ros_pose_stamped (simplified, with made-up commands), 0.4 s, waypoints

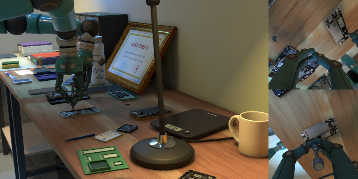R 511 -82 58, 1 0 -100, 91 -42 0, 3, tips 0 -9 145, 12 9 146, -12 13 145. L 580 46 54, -29 -12 -95, -70 -65 29, 0, tips 0 6 145, 12 -4 146, -12 -3 146. Base. Camera 172 -1256 391, 43 87 -25, 90 -45 -2
right_pose: {position: {x: 0.5107, y: -0.0818, z: 0.0584}, orientation: {x: 0.843, y: 0.537, z: 0.002, w: 0.002}}
right_gripper: {position: 0.0030}
right_thumb: {thumb_x: 0.0000, thumb_y: -0.0093, thumb_z: 0.1450}
right_index: {index_x: 0.0115, index_y: 0.0087, index_z: 0.1457}
right_middle: {middle_x: -0.0115, middle_y: 0.0130, middle_z: 0.1454}
left_pose: {position: {x: 0.5801, y: 0.0457, z: 0.0544}, orientation: {x: 0.903, y: -0.400, z: -0.109, w: 0.112}}
left_gripper: {position: 0.0000}
left_thumb: {thumb_x: 0.0000, thumb_y: 0.0057, thumb_z: 0.1451}
left_index: {index_x: 0.0115, index_y: -0.0039, index_z: 0.1462}
left_middle: {middle_x: -0.0115, middle_y: -0.0032, middle_z: 0.1463}
base: {forward: 0.0000, left: 0.0000, turn_left: 0.000}

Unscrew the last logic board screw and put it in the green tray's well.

right_pose: {position: {x: 0.5081, y: -0.0841, z: 0.0564}, orientation: {x: 0.598, y: 0.802, z: 0.001, w: 0.002}}
right_gripper: {position: 0.0000}
right_thumb: {thumb_x: 0.0000, thumb_y: 0.0115, thumb_z: 0.1340}
right_index: {index_x: 0.0115, index_y: -0.0011, index_z: 0.1419}
right_middle: {middle_x: -0.0115, middle_y: -0.0091, middle_z: 0.1353}
left_pose: {position: {x: 0.5803, y: 0.0456, z: 0.0545}, orientation: {x: 0.903, y: -0.400, z: -0.109, w: 0.112}}
left_thumb: {thumb_x: 0.0000, thumb_y: 0.0039, thumb_z: 0.1444}
left_index: {index_x: 0.0115, index_y: -0.0024, index_z: 0.1454}
left_middle: {middle_x: -0.0115, middle_y: -0.0016, middle_z: 0.1459}
base: {forward: 0.0002, left: 0.0000, turn_left: 0.000}
